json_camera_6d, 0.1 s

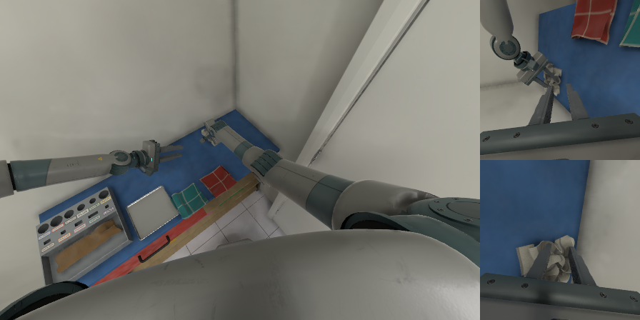R -191 -158 1029, -37 -6 93, -42 -88 -23, 40. L -291 -42 812, 54 -20 82, -26 88 39, 30. Base. Head -12 58. Camera 1607, 0 -53 -85
{"right": {"position": [-0.191, -0.158, 1.029], "rotation": [-0.827, 0.474, -0.301, -0.420, -0.878, -0.230], "gripper": 0.040}, "left": {"position": [-0.291, -0.042, 0.812], "rotation": [0.804, 0.420, -0.422, -0.259, 0.885, 0.387], "gripper": 0.030}, "base": [0.000, 0.000, 0.000], "head": [-0.210, 1.014]}

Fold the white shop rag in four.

{"right": {"position": [-0.189, -0.155, 1.031], "rotation": [-0.828, 0.475, -0.300, -0.421, -0.878, -0.229], "gripper": 0.020}, "left": {"position": [-0.291, -0.042, 0.813], "rotation": [0.804, 0.420, -0.422, -0.259, 0.885, 0.387], "gripper": 0.030}, "base": [0.000, 0.000, 0.000], "head": [-0.210, 1.014]}
